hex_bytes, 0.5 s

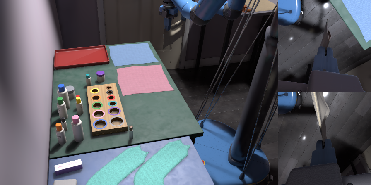R 282 619 1604, 0 100 0, -80 0 60, 2. L 167 618 1455, 0 100 1, -80 0 60, 2. Base. Camera 1565, 0 60 80, 100 -1 0

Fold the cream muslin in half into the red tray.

800800800800800800FFF800800800800800800FE68017FC7FF
